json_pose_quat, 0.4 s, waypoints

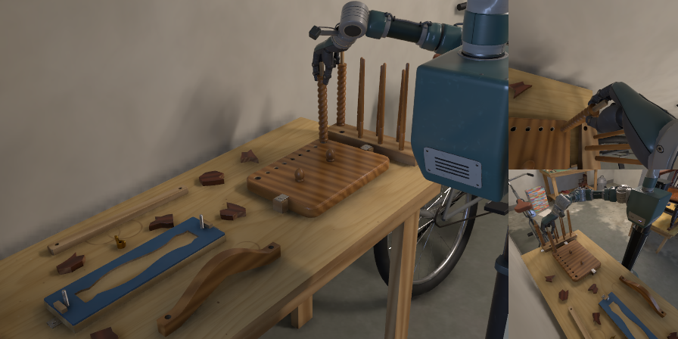R 619 -300 1033, 9 -1 -100, 91 -40 8, 19, tips 14 37 125, 23 72 128, 3 69 127, -10 40 66, -21 39 60. Base. Camera -337 947 1558, 63 -63 -46, -72 -69 -5
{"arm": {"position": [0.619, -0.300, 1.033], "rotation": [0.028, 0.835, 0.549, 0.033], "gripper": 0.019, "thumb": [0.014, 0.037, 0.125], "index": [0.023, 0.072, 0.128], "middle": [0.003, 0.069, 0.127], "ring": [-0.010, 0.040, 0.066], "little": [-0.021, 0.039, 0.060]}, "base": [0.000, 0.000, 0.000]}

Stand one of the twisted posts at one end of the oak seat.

{"arm": {"position": [0.617, -0.301, 1.027], "rotation": [0.030, 0.835, 0.548, 0.038], "gripper": 0.004, "thumb": [0.014, 0.051, 0.120], "index": [0.022, 0.066, 0.127], "middle": [0.004, 0.062, 0.125], "ring": [-0.010, 0.041, 0.066]}}
